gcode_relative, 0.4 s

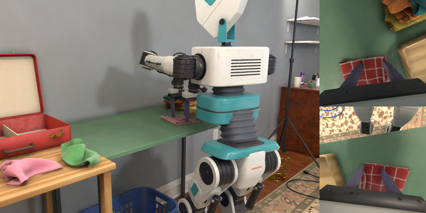R 354 -13 17, 11 -5 -99, 1 100 -4, 63. L 482 -2 17, -5 -3 -100, 0 -100 3, 76. Base. Camera -975 870 421, 87 -44 -20, -45 -89 0

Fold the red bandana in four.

T1 G91 G1 X0.3 Y-1.0 Z9.8 A1.8 B0.9 C0.0 S59.8
T2 G91 G1 X-0.1 Y-0.2 Z9.9 A1.9 B-0.3 C-0.4 S72.7
